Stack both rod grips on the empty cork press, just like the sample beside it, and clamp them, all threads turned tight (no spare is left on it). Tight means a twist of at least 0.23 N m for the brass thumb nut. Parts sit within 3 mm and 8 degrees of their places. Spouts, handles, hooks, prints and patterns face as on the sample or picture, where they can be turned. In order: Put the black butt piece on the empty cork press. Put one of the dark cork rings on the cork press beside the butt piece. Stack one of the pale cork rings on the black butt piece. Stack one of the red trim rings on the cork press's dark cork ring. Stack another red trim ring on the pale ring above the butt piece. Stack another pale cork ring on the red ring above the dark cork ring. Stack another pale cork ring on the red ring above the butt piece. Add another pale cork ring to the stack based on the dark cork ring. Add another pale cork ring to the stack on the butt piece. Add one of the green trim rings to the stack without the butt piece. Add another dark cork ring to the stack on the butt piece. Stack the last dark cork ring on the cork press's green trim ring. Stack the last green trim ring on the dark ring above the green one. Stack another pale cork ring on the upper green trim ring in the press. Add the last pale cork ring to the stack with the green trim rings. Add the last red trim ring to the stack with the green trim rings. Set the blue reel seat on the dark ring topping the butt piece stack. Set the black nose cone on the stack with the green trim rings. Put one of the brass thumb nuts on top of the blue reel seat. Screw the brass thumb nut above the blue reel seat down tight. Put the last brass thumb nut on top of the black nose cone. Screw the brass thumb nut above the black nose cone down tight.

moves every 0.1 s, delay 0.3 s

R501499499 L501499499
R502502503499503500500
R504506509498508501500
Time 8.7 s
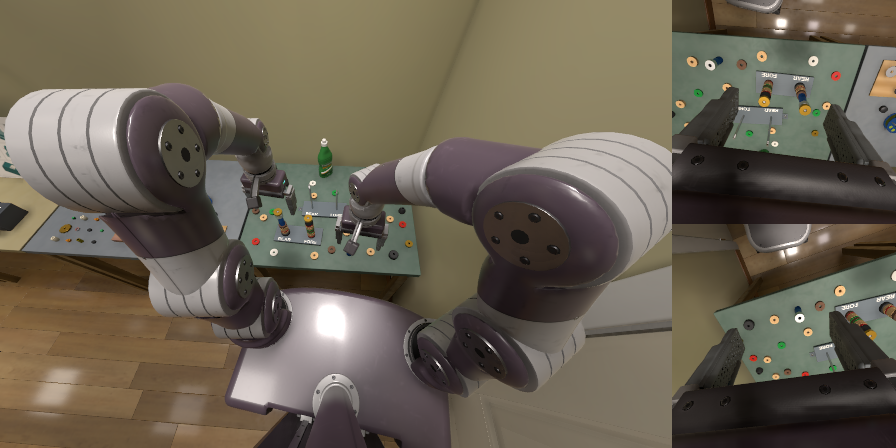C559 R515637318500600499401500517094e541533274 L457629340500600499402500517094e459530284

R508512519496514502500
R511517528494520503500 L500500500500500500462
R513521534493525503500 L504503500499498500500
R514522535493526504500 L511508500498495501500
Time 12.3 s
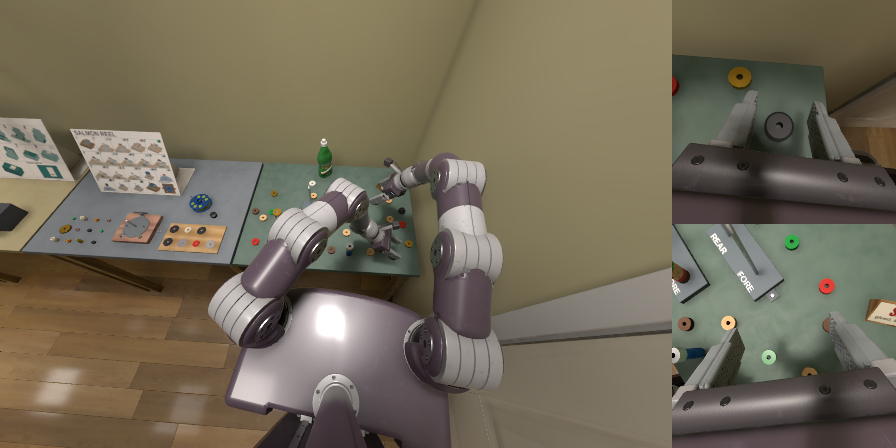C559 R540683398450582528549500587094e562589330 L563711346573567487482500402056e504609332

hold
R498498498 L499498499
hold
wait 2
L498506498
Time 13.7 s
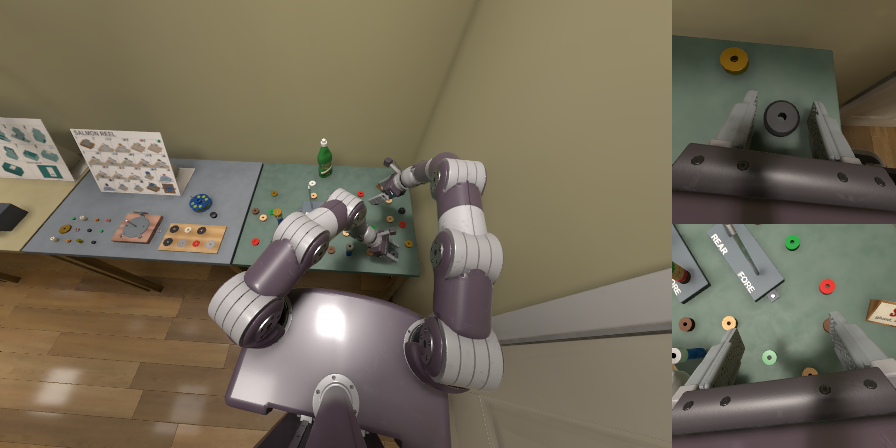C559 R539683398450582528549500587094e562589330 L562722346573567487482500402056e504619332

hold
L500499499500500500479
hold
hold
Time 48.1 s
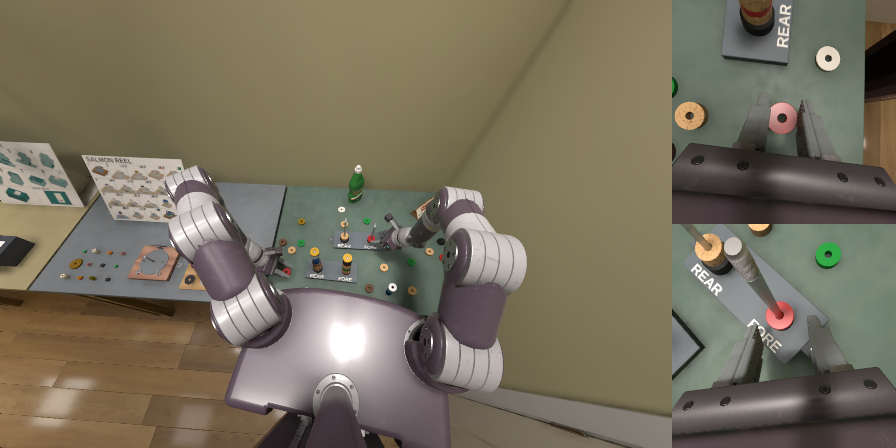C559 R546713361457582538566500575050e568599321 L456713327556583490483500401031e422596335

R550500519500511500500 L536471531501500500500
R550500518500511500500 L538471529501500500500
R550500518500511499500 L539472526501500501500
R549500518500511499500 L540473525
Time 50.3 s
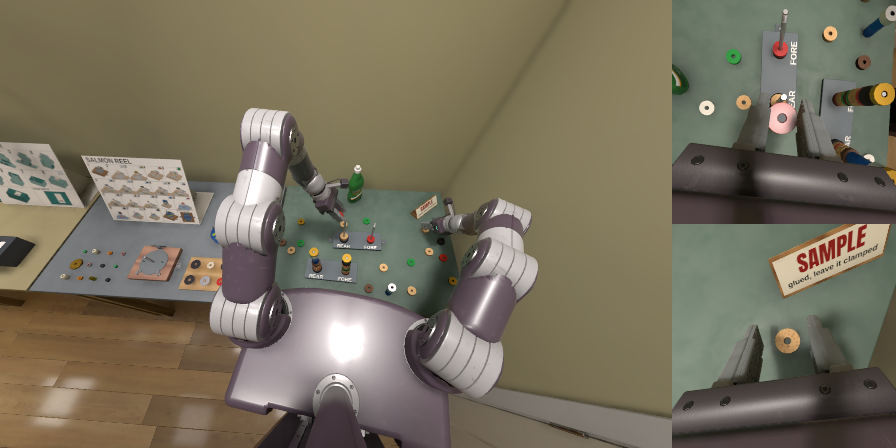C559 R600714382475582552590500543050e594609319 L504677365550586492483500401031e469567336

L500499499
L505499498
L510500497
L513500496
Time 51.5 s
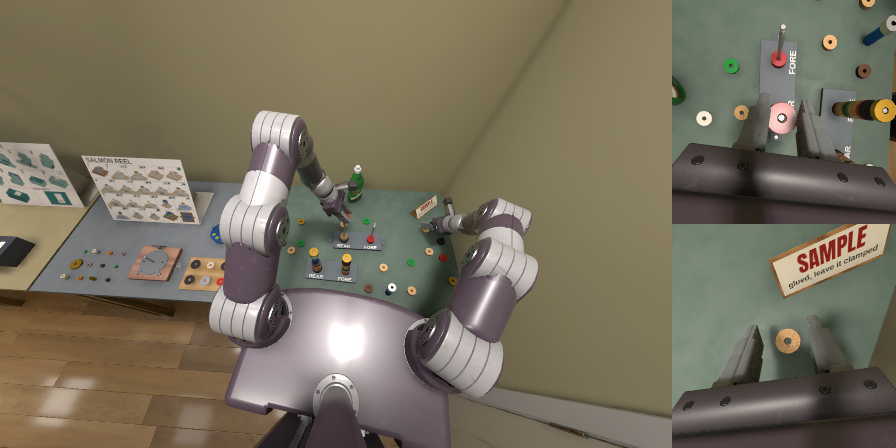C559 R600714382475582552591500543050e594609319 L511679364550586492483500401031e473568336

hold
hold
hold
L499503499
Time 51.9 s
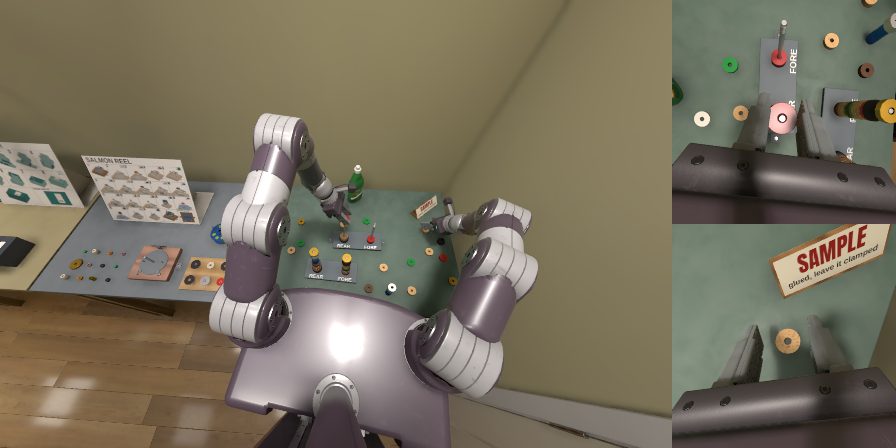C559 R600714382475582552590500543050e594609319 L511681364550586492483500401031e474570337

L500510499
L500520499
R499499500 L500529499500500499500
L498538499499500496500
R499501499 L497544499499500492500
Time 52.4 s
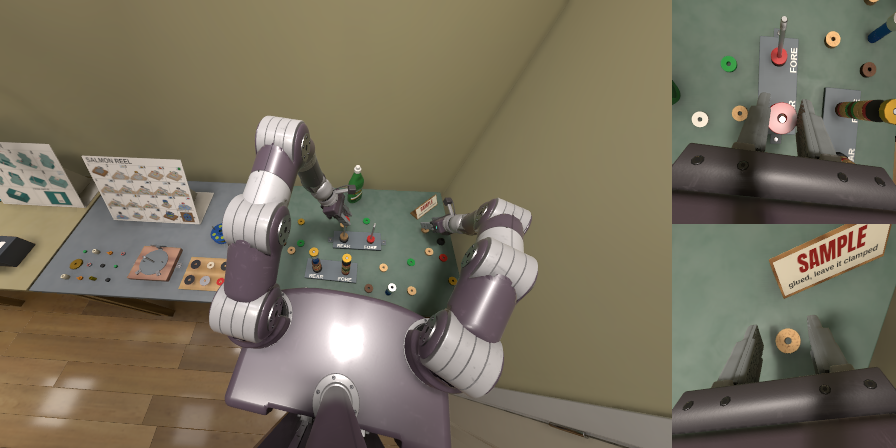C559 R600714382475582552591500543050e594609319 L511686364550586491483500401031e474574339

R499514499 L497547500
R498527499 L498545499500499498500
R498526499 L499533499
R499516499 L499518499
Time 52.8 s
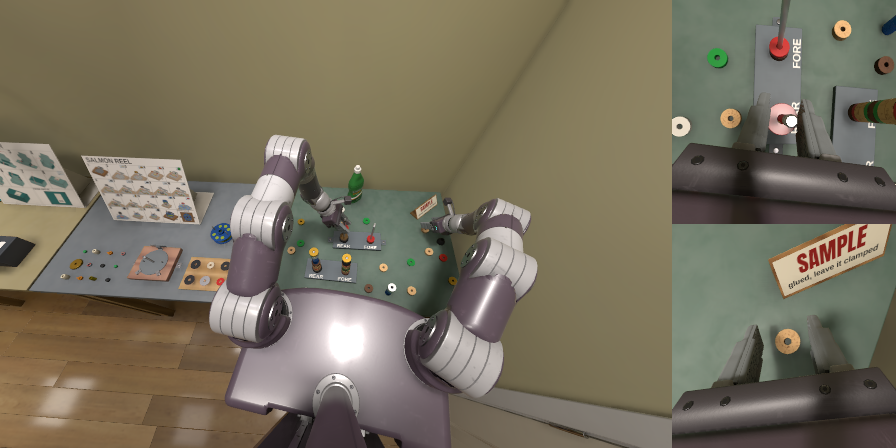C559 R600716382475582552590500543050e594611319 L511704364556582490482500402031e473591345

R499508498 L498508499
R499503498 L498504499501500500500
R499500500
hold
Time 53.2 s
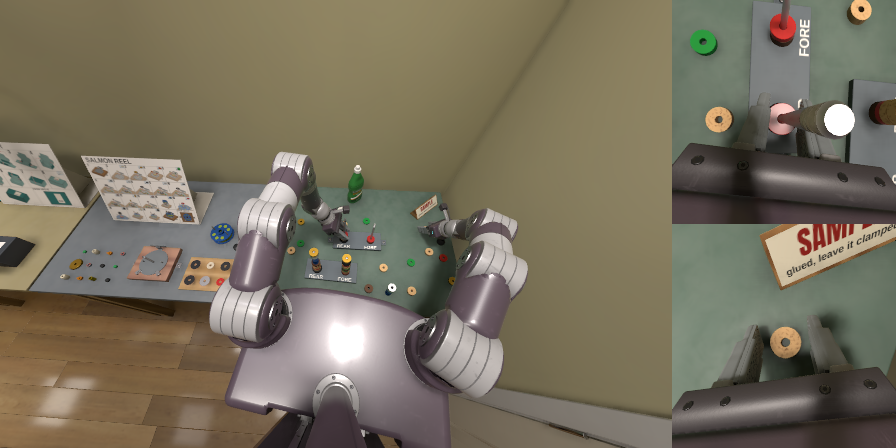C559 R600725382475582552590500543050e593620318 L510714364556582490483499401031e472600346

R499499499
R499499499500500500479 L499499499500500500516
hold
R499498499
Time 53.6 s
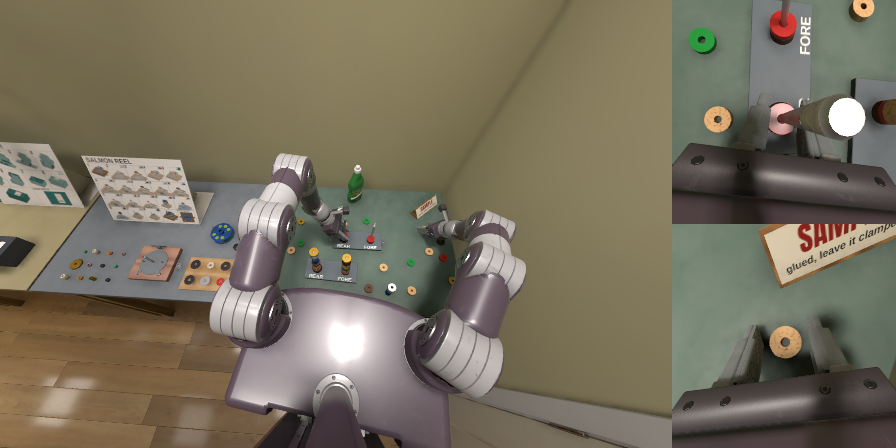C559 R600725382475582552590500543050e593621318 L510714364556582490483500401031e472601346

hold
R499497498 L498498500
R498489498500500499494 L492495501
R495479497 L483490502500499500497
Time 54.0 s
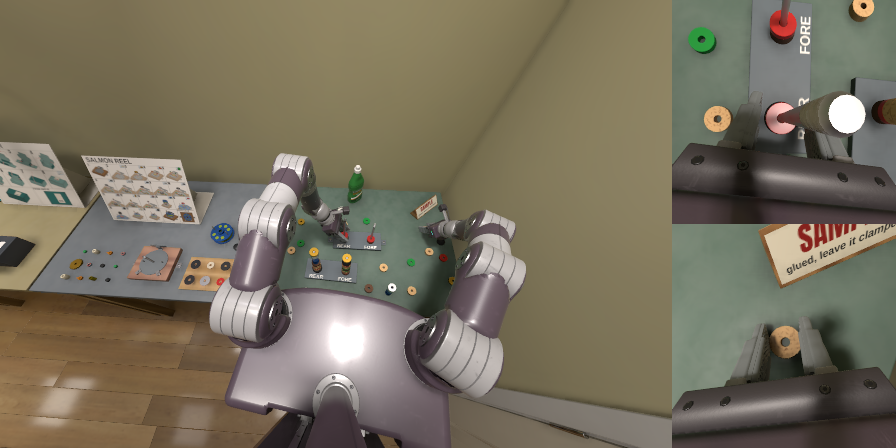C559 R600725382475582552590500543033e593620318 L510714364556582490483500401047e473601346

R482470491 L472486501
R468467483 L462486500500498500500
R459466478 L455492494500495500500
R456468477499499501500 L451500489500492500500
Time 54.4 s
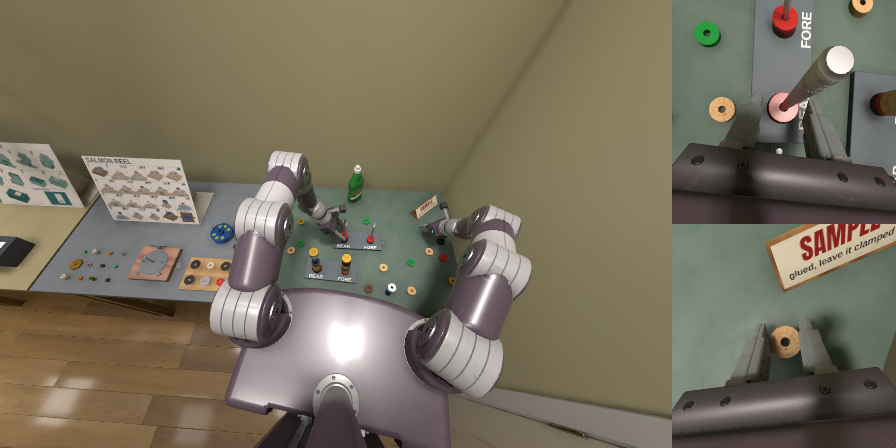C559 R597718381476582552591499542033e592611319 L504711365556582491484500401044e467598346

R455469477 L451505485500490500500
R454470478 L450507484500489500500
R453472480499499500500 L450507484500489501500
R451473483 L450507484500490501500
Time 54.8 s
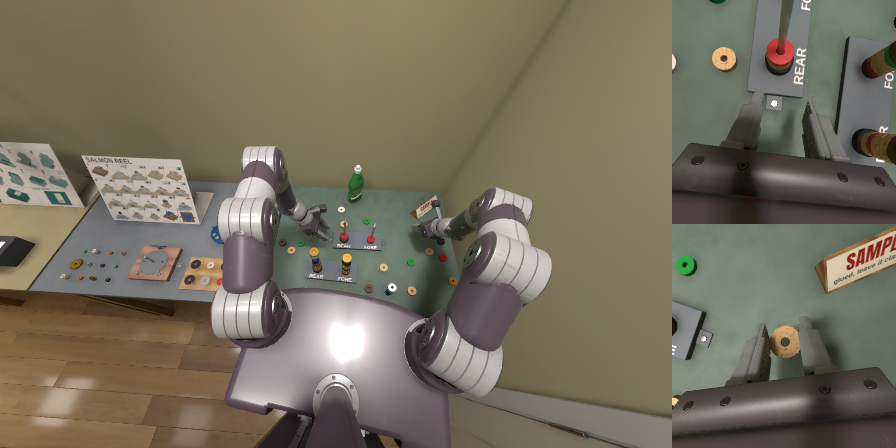C559 R581705372476582552591499542033e583593316 L485710361558582497494500400044e452595346

R450474485498499500500 L451506485500490501500
R449475487 L454505485499490500500
R448476489498500501500 L463504488499492500500
R450478491498500500500 L475503491500495501500
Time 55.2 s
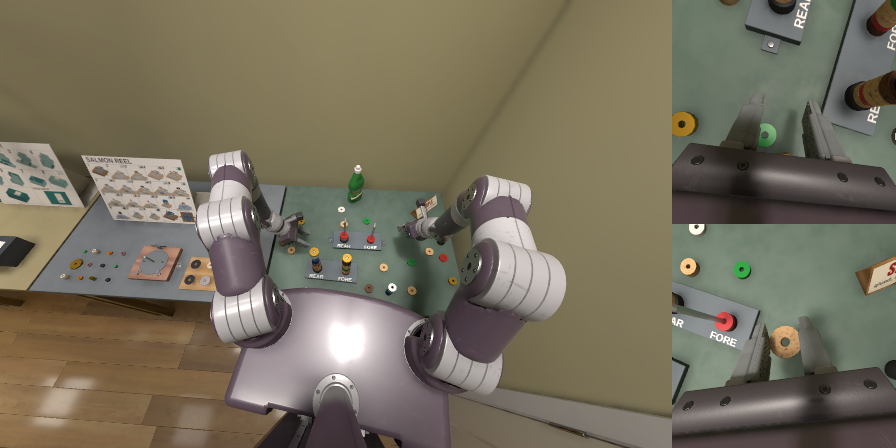C559 R562693365477583551590499543033e569580311 L465712355557582506510500400044e434596341

R460483493 L488502495
R473488495
R487493497e493496496 Le498499505
hold
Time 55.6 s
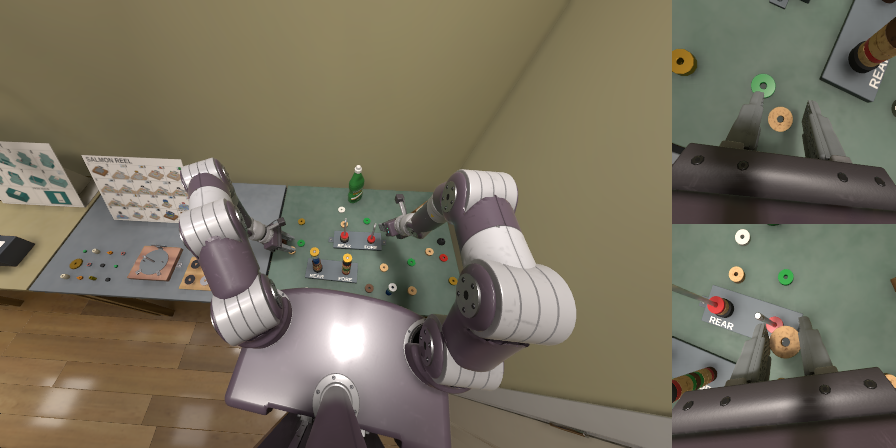C559 R543684361478585549591499542033e555572306 L454714352557582510518500402044e425598337

R499499499
hold
R500499499
hold
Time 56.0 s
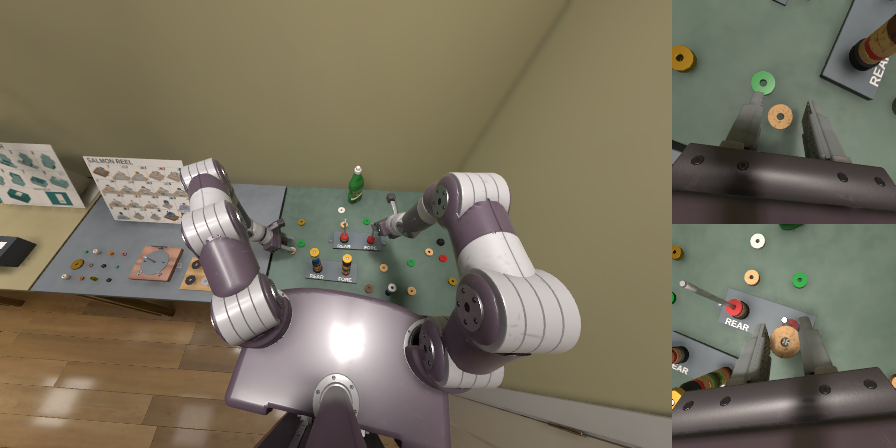C559 R539684360477584549590500543033e552572304 L453715352556582510518500402044e424599338

hold
R502499499
R503500499 L502498499
hold
hold
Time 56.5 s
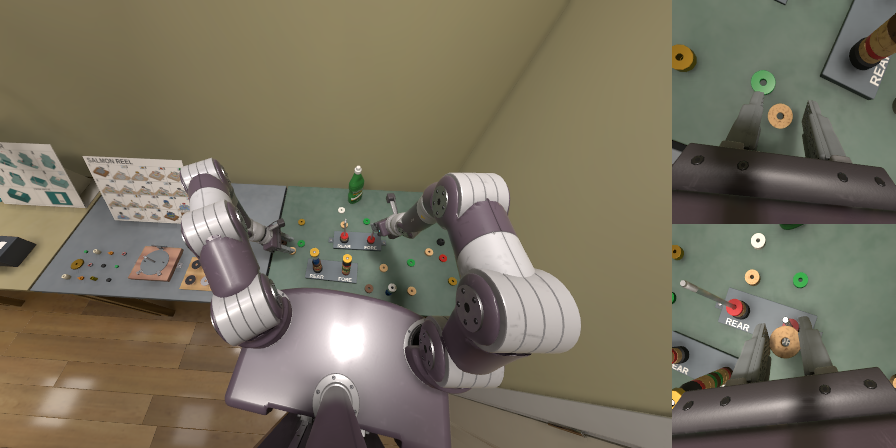C559 R539684361477584549590500543033e552571305 L453715352556582510518500402044e424599338

hold
R498498504
R496499510
R495500513
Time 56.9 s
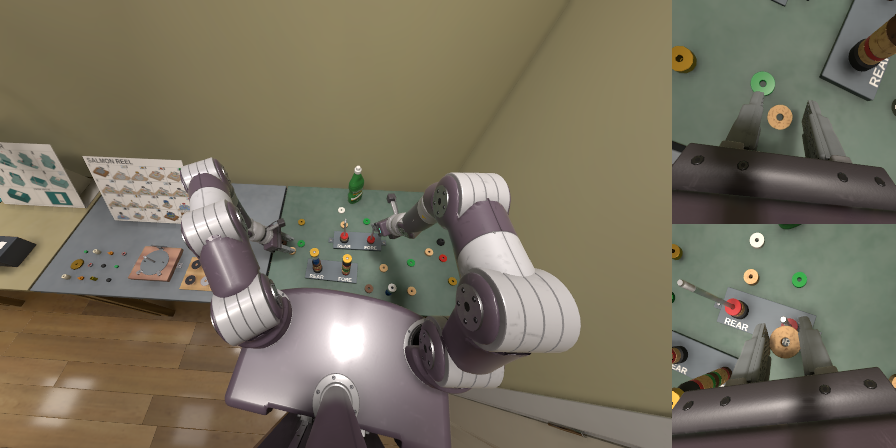C559 R539684361477584549590500543033e553572305 L454715352556582510518500402044e424598338

R495501511
R496501508
R498502504500500500500
R500503500
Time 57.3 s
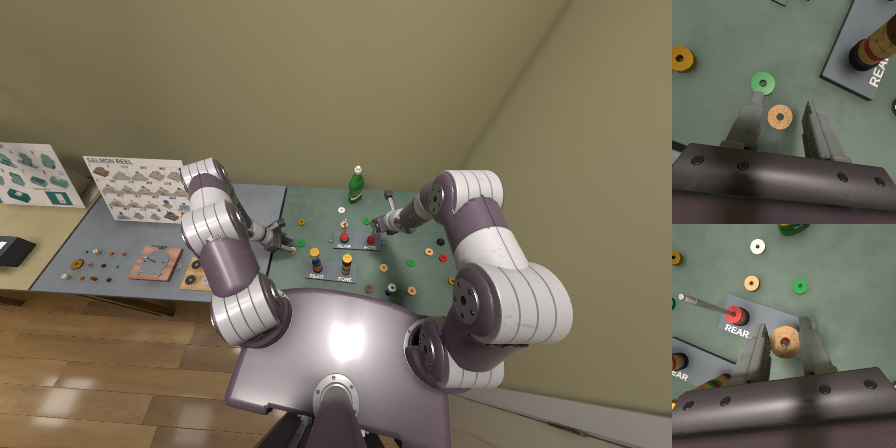C559 R537685365477585548590500543033e551573307 L454715352556582510518500402044e424598338

R501504499
R501506499
R501506499
R501504498
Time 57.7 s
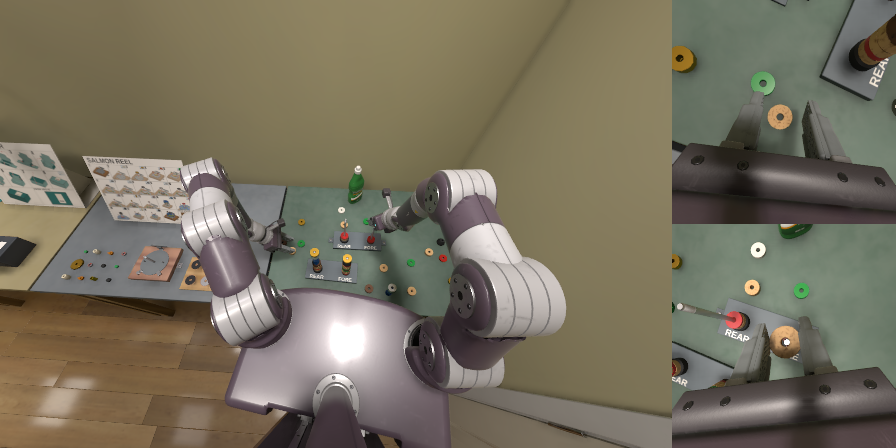C559 R536687367478585548590500543033e551574309 L454715352556582510518500402044e424598338

hold
hold
hold
hold
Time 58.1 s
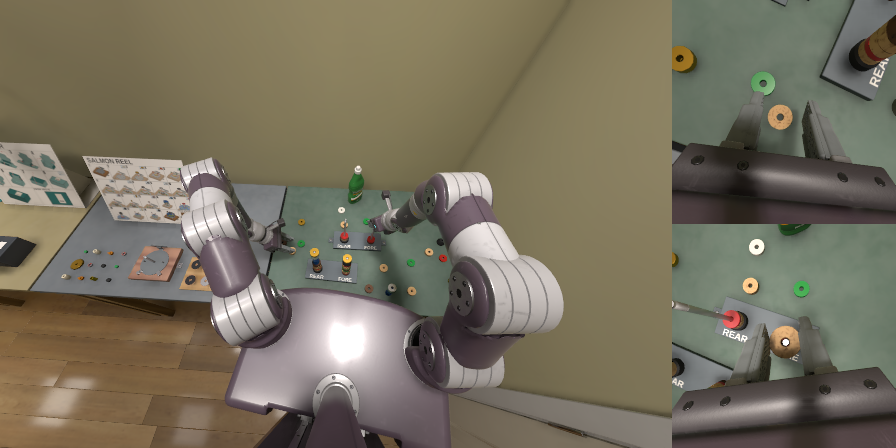C559 R536688367478585548590500543033e551576309 L454715352556582510518500402044e424598338

R500504500
R500510500
R500518500
R501525500
R501534499503500502500
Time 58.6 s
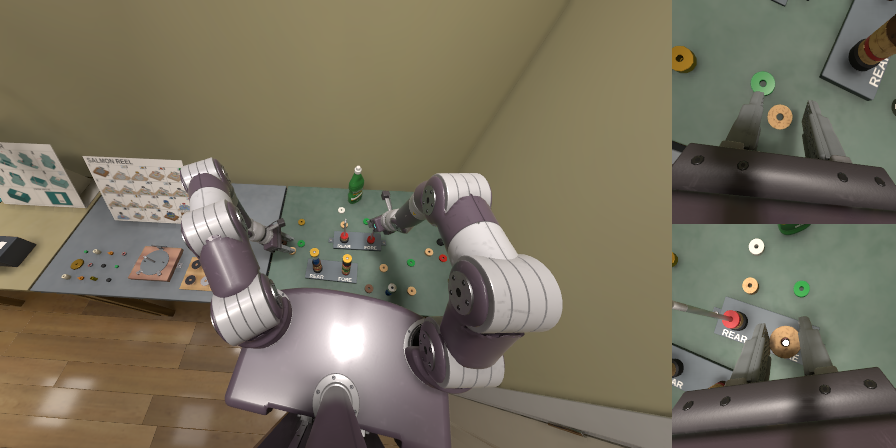C559 R536690367478585548590500543033e551578310 L454715352556582510518500402044e424598338

R502538498505500502500 L501502500
R502540497 L502515499
R502539497 L502527498
R501530497 L501525498
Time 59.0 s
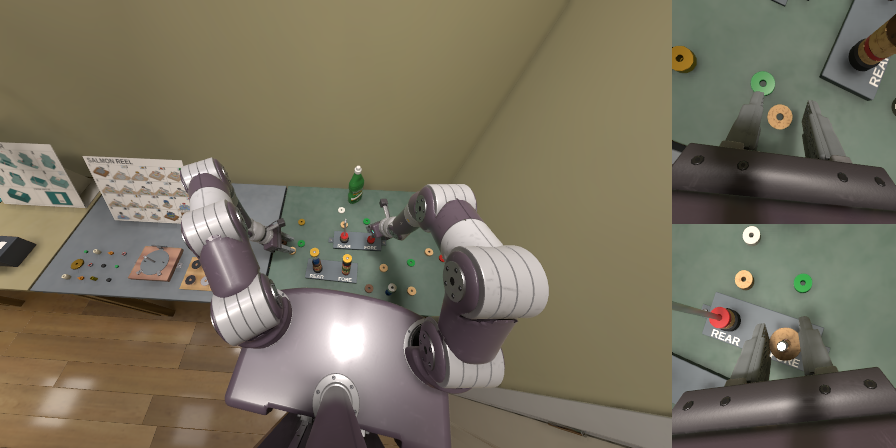C559 R536704367476583551590500543033e551591312 L454715352556582510518500402044e424599338

R501518498 L500516499
R501508498 L500508499
R501503498 L501503498
R501501498500500501500 L501501499
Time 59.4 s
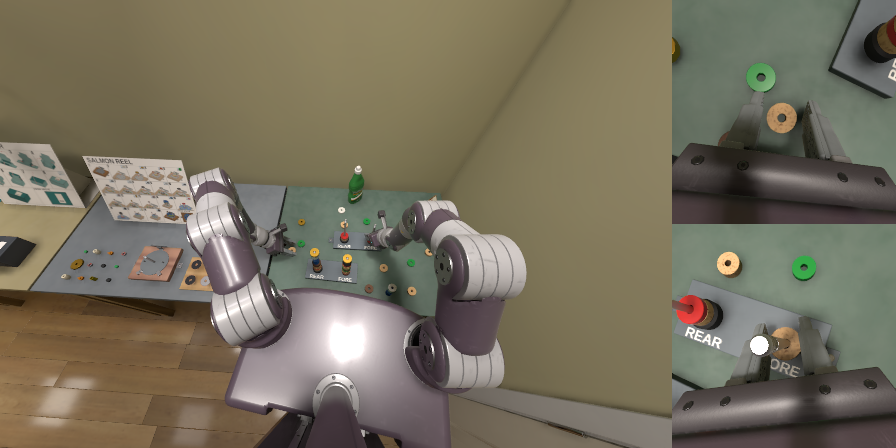C559 R536716366476582552590499543033e551603314 L454725351557582510517500402044e424608338

hold
hold
R502500498500500499514 L501498499500500500485
hold
